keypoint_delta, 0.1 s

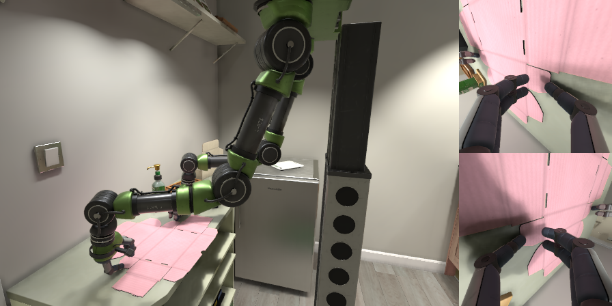R -232 509 1006, -32 77 -55, -19 -62 -76, 25, tips 0 -24 147, 12 18 146, -12 18 146. L -336 510 723, 11 77 62, -35 62 -70, 25, tips 0 24 146, 12 -19 147, -12 -19 147. Base. Camera 540, 0 23 97, 100 0 0

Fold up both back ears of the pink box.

R498485496500500500499493494t500500500i500501500m500500500 L501485504500500501503493506t500499500i500500500m500500500 B500500500
